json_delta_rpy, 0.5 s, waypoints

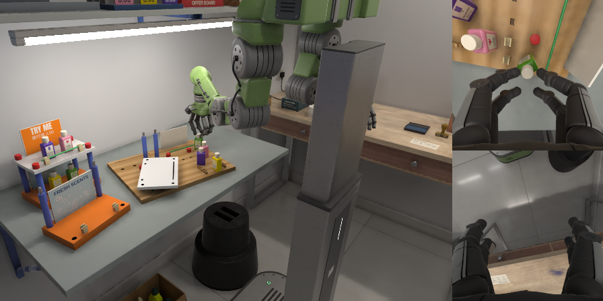R 10 -592 126, 0 0 -100, 97 -24 0, 126, tips 18 -74 147, 18 74 147, -18 74 147, -18 -74 147. L 517 -40 98, 0 0 -100, 100 -4 0, 25, tips 18 21 145, 18 -20 145, -18 -18 145, -18 18 145. Base. Camera -438 958 677, 57 -70 -44, -77 -64 2

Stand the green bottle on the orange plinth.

{"right": {"position": {"x": -0.1, "y": 0.0, "z": 0.0}, "rotation": {"roll": 0.0, "pitch": -0.1, "yaw": 0.0}, "middle": {"middle_x": 0.0, "middle_y": -0.1, "middle_z": 0.0}, "ring": {"ring_x": 0.0, "ring_y": 0.1, "ring_z": 0.0}}, "left": {"position": {"x": -0.2, "y": 0.2, "z": -2.7}, "rotation": {"roll": -0.1, "pitch": -0.1, "yaw": 0.0}, "grip": 0.23, "thumb": {"thumb_x": 0.0, "thumb_y": 1.4, "thumb_z": 0.9}, "index": {"index_x": 0.0, "index_y": -2.5, "index_z": 1.5}, "middle": {"middle_x": 0.0, "middle_y": -3.5, "middle_z": 1.3}, "ring": {"ring_x": 0.0, "ring_y": 3.5, "ring_z": 1.3}}, "base": {"forward": 0.1, "left": -0.1, "turn_left": 0.0}}
